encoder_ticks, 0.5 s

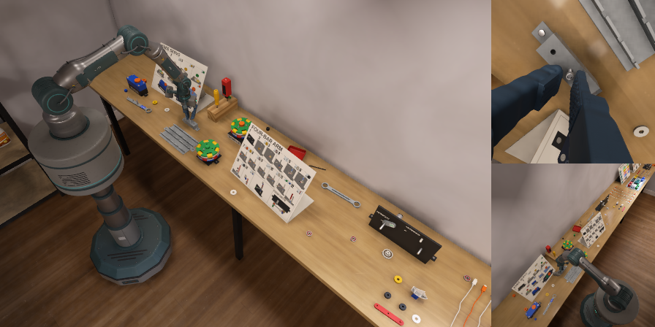R joints 57 71 83 0 26 -38, 354 -508 879, 0 -1 -100, 33 94 0, 15. Torso joints 427. Base. Camera -1184 -636 2235, 64 -8 -77, -15 -99 -1
2701,2854,2991,2044,2342,1620,15,427,0,0,2048

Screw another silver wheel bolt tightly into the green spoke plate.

2703,2878,2978,2051,2328,1612,15,427,0,0,2048
